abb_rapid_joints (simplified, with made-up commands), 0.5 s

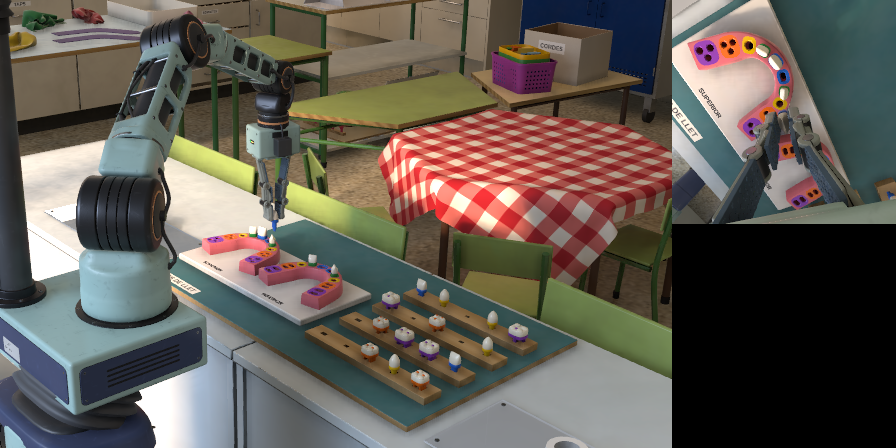R joints -44 56 -24 63 21 66 -58, 575 329 140, 0 -1 -100, 98 -20 0, 13. Torso joints 331. Base. Camera -650 -1184 882, 63 68 -37, 74 -67 2
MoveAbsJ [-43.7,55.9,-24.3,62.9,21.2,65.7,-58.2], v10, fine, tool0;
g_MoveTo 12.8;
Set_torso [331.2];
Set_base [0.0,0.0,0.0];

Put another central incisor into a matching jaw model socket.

MoveAbsJ [-42.6,63.3,-23.3,49.0,21.7,71.3,-53.2], v150, fine, tool0;
g_MoveTo 8.0;
Set_base [0.0,-0.1,0.0];
